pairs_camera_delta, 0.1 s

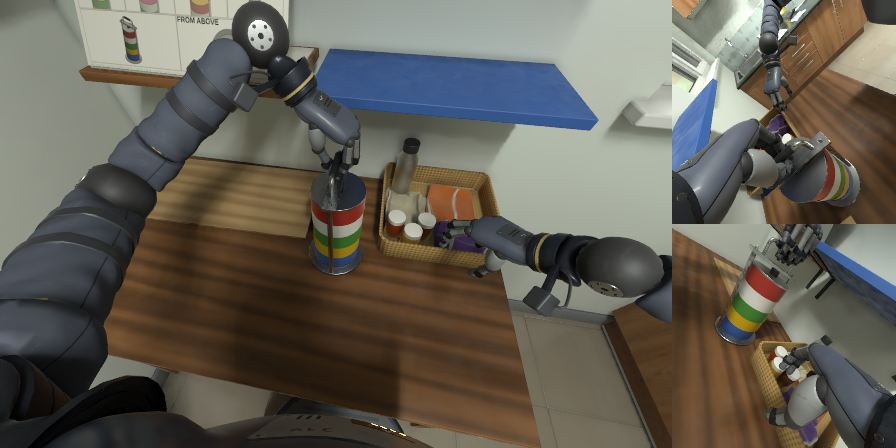R 247 63 520, -14 44 89, -54 -78 30, 59, tips 15 10 125, 24 84 126, 7 84 126, -10 40 66, -21 39 60. L -3 -97 479, 0 59 81, -96 -23 17, 0, tips 15 -45 122, 21 -54 125, 4 -51 124, -12 -48 121, -27 -54 110. Base. Head 8 52. Camera 596, 0 -61 -79

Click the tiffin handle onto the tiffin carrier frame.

R: position x=+0 y=+0 z=+0 thumb thumb_x=+0 thumb_y=+0 thumb_z=+0 index index_x=+0 index_y=+0 index_z=+0 middle middle_x=+0 middle_y=+0 middle_z=+0 ring ring_x=+0 ring_y=+0 ring_z=+0 little little_x=+0 little_y=+0 little_z=-1 | L: position x=+1 y=+1 z=+0 rotation rx=+0.4 ry=-0.3 rz=-0.3 thumb thumb_x=+0 thumb_y=+2 thumb_z=+0 index index_x=-1 index_y=-1 index_z=+0 middle middle_x=+0 middle_y=-1 middle_z=+0 ring ring_x=+0 ring_y=-2 ring_z=+0 little little_x=+0 little_y=-2 little_z=+0 | base forward=+0 left=+0 turn_left=+0.0 | head pan=+0.1 tilt=+0.0
